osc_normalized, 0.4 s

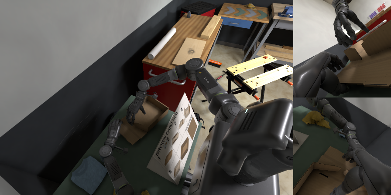R 456 -219 906, -15 12 -98, 28 96 7, 96, tips 15 -12 123, 21 106 124, 4 106 125, -13 107 122, -28 104 102. L 554 -140 838, 22 -63 -74, -25 70 -67, 47, tips 15 -16 125, 21 -77 125, 4 -78 125, -12 -78 122, -28 -80 110. Base. Camera 167 184 1689, 31 -57 -76, -89 -46 -2

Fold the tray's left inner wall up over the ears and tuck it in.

[-0.003, 0.002, -0.130, -0.023, 0.013, 0.012, -1.00, 0.000, 0.000, 0.000, 0.000, 0.000, 0.000, 0.000, 0.000, 0.000, 0.000, 0.000, 0.000, 0.000, 0.000, 0.000, 0.000, 0.000, 0.000, 0.000, 0.000, 0.000, 0.26, 0.000, -0.050, -0.006, 0.000, 0.023, 0.000, 0.000, 0.014, 0.000, 0.000, 0.035, 0.000, -0.001, 0.045, 0.000, 0.000, 0.000, 0.000]
